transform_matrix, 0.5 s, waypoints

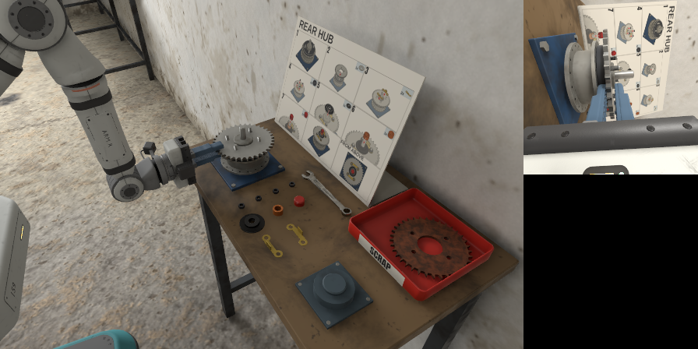R 637 121 77, 99 14 0, 0 0 100, 11. Base. Camera 498 -594 605, 25 72 -65, 93 -36 -4
matrix: -0.137 0.000 0.991 0.637 0.991 0.002 0.137 0.121 -0.002 1.000 0.000 0.077; gripper: 0.011
base: 0.000 0.000 0.000

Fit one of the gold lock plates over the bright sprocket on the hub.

matrix: -0.146 -0.015 0.989 0.626 0.989 0.001 0.146 0.119 -0.003 1.000 0.015 0.077
